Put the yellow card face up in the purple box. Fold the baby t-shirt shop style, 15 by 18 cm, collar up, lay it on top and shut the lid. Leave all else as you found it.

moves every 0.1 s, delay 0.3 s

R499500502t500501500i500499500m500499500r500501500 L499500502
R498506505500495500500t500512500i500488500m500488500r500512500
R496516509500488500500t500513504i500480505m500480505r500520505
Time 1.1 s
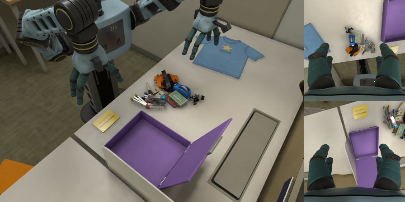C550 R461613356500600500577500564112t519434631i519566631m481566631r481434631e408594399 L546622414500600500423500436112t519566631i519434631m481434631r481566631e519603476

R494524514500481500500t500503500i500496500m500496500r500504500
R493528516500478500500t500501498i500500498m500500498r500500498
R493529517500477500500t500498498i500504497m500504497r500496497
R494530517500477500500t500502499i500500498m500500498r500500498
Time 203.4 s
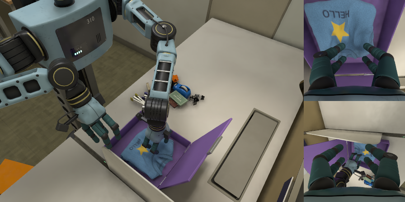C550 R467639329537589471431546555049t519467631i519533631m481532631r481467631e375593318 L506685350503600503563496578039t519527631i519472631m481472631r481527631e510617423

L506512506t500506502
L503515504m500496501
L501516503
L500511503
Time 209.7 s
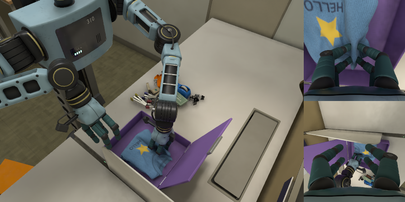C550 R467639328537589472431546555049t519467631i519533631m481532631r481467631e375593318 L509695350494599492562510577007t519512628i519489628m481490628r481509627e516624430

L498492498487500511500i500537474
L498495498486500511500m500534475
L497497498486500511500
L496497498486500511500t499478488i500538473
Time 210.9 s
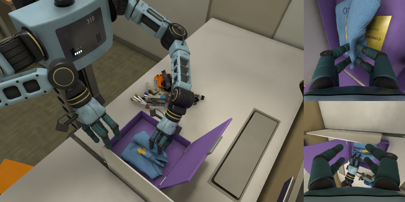C550 R467639329537589472431546555049t519467631i519533631m481532631r481467631e375593318 L505689346459576449547565559007t519509627i519487630m481489629r481508627e524635450

L498499498490500508500
hold
Li500540471
hold
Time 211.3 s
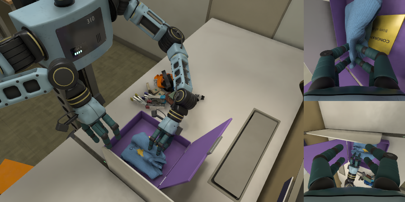C550 R467639329537589471431546555049t519467631i519533631m481532631r481467631e375593318 L504688344450560438538580547006t518509626i519486630m481488629r481507627e521642453

hold
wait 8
R505501506499500501500t500511500i500489500m500489500r500511500 L500502502
R510503511498500501500t500512500i500488500m500488500r500512500 L500505502
R515505515498500501500t500513500i500488500m500488500r500512500 L500507503
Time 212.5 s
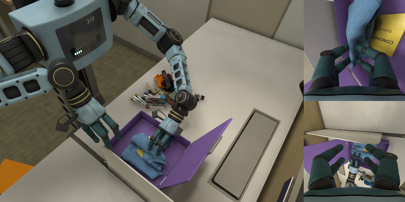C550 R467639329537589471431546555049t519467631i519533631m481532631r481467631e375593318 L504688344448555435535583543006t518508626i519486630m481488629r481507627e520644454

R516505516497500502500t500506500i500488500m500489500r500512500 L501508503
R516505516t500506500i500495500m500495500r500505500 L501508503
R515505515497500502500t500505500i500494500m500495500r500505500 L500507502
R515506515t500506498i500494498m500493498r500506498 L500506503502500498500
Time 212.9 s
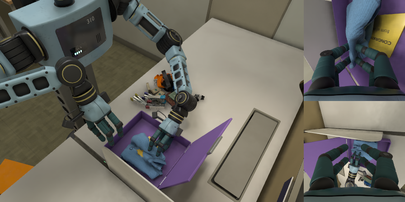C550 R470640332535589470430546554025t519480632i519521631m481521631r481479631e380591317 L504690344448555435535583543006t518508626i519486630m481488629r481507627e520645454

R515506515497500501500t500513494i500481492m500481492r500519492 L501505503505500496500
R516505515497500501500t500501500i500499500m500499500r500501500 L502504504507500494500
R515505515t500497502i500504502 L502504504507500494500
R512507512499500501500e523495504 L502504504507500494500
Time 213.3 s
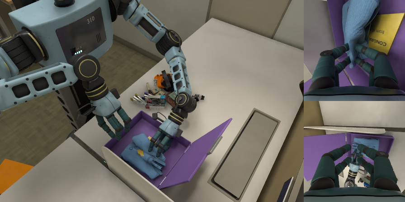C550 R476642336533588467429546553010t519487630i519513630m481513630r481487630e390589316 L504693345448557436536582544006t518508626i519486630m481488629r481507627e519645454

R509509507 L502504505508500494500
R507510504 L502502504508500493500
R506511502 L502502504509500493500
R506511502 L502501503509500493500
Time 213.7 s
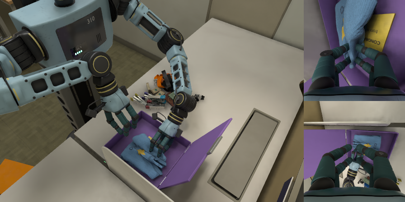C550 R481644341532588465429547552010t519487631i519513631m481513631r481487630e400587317 L505695346453565441541576551006t518509626i519486630m481488629r481507627e521643453

R506511502 L502502504509500493500
R506511503 L502502504508500493500m500536473r500468476
R506511503 L502501504508500493500
R506511502 L501502504509500493500t500479488
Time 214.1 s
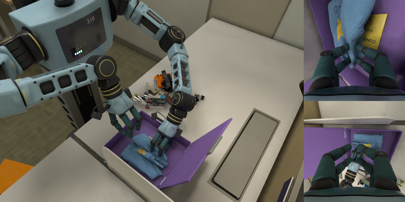C550 R483648341532588465429547552011t519486631i519514631m481513631r481486631e403587318 L506696347458575448547567558006t518509627i519486630m481489629r481507627e522639451

R505511502 L502501503509500493500
R504507502 L501501503
R502503501
L500501502
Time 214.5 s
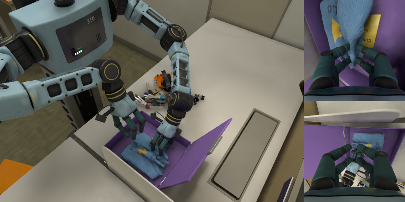C550 R486652342532588465429546552011t519486631i519514631m481513631r481486631e407589318 L507696348465582456552557564007t518509627i519487630m481489629r481508627e523635448

hold
hold
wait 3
R503512498
R506524495
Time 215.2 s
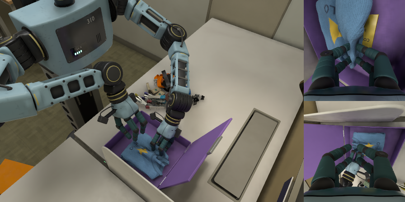C550 R486654342532588465429547552011t519486631i519514631m481513631r481486631e408590318 L508697348467585459553552566007t519509627i519487630m481489629r481508628e523634446

R508533493
R508535492e512514501
R508535492e511512501
R508536492e511514501
R508536493
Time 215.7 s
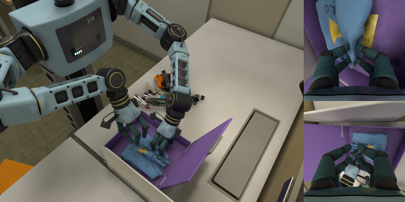C550 R488660340532588465428546552011t519486631i519514631m481513631r481486631e410593318 L508697348467585459553552566007t519509627i519487630m481489629r481508628e523634446

R508535493
R506531494
R504527497
R503525498
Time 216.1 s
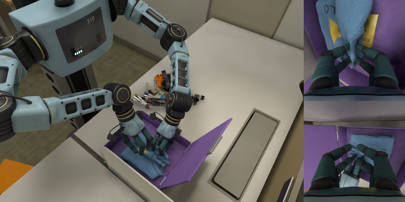C550 R491673337531588465428546552011t519486631i519514631m481513631r481486631e414597318 L508697348467585459553552566007t519509627i519487630m481489629r481508628e523634446

R502524499
R502524499
R502522499
R501515499
